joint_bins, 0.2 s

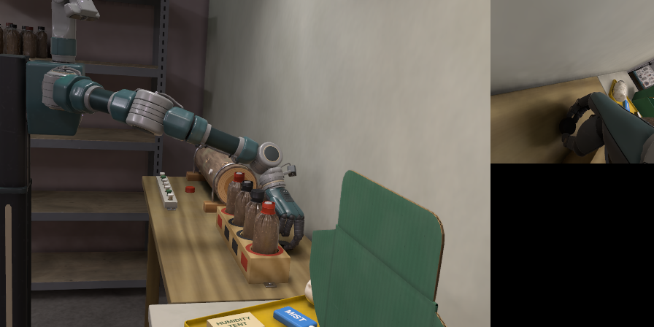R joints 86 50 -111 50 -112 60 -113, 639 -530 23, -14 -1 -99, 55 -83 -7, 27, tips 15 25 124, 24 68 126, 6 66 125, -10 40 62, -21 40 56. Torso joints 734. Base. Camera 201 -1799 489, 24 95 -20, 97 -23 7

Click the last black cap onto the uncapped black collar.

138 132 127 138 123 138 133 33 128 128 128 128 128 128 128 128 128 128 128 127 128 128 127 128 128 128 128
